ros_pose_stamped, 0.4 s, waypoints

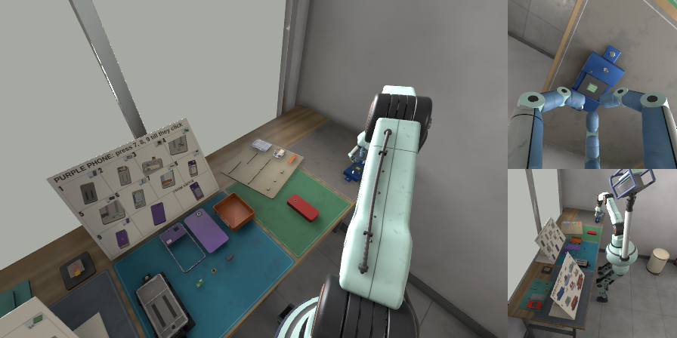R 216 -624 64, -1 -1 -100, 100 -2 -1, 24, tips 0 -20 132, 17 10 132, -17 10 132. Base. Camera 31 155 720, 50 -47 -72, -69 -73 0
pose: {position: {x: 0.2164, y: -0.6244, z: 0.0640}, orientation: {x: 0.712, y: 0.702, z: -0.005, w: 0.001}}
gripper: {position: 0.0235}
thumb: {thumb_x: 0.0000, thumb_y: -0.0199, thumb_z: 0.1323}
index: {index_x: 0.0171, index_y: 0.0101, index_z: 0.1322}
middle: {middle_x: -0.0170, middle_y: 0.0096, middle_z: 0.1324}
base: {forward: 0.0000, left: 0.0000, turn_left: 0.000}

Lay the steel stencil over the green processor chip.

pose: {position: {x: 0.2316, y: -0.6030, z: 0.0728}, orientation: {x: 0.714, y: 0.700, z: -0.005, w: 0.001}}
gripper: {position: 0.0552}
thumb: {thumb_x: 0.0000, thumb_y: -0.0354, thumb_z: 0.1378}
index: {index_x: 0.0339, index_y: 0.0197, index_z: 0.1407}
middle: {middle_x: -0.0338, middle_y: 0.0193, middle_z: 0.1408}
base: {forward: 0.0000, left: 0.0001, turn_left: 0.000}
